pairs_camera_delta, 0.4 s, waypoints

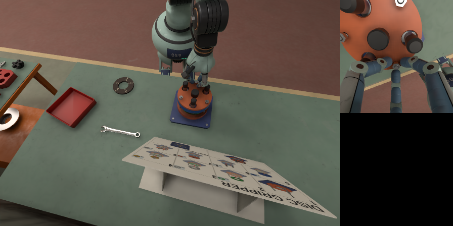R 107 -125 625, 2 47 88, -36 -82 45, 18, tips 0 -17 146, 14 9 146, -16 8 147. Base. Camera 614, -2 -48 -88

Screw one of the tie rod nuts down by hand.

position x=+0 y=-1 z=-2 rotation rx=-0.7 ry=-15.5 rz=-28.6 grip=+1 thumb thumb_x=+0 thumb_y=+0 thumb_z=+0 index index_x=+1 index_y=+0 index_z=+0 middle middle_x=+1 middle_y=+0 middle_z=+0 | base forward=+0 left=+0 turn_left=+0.0
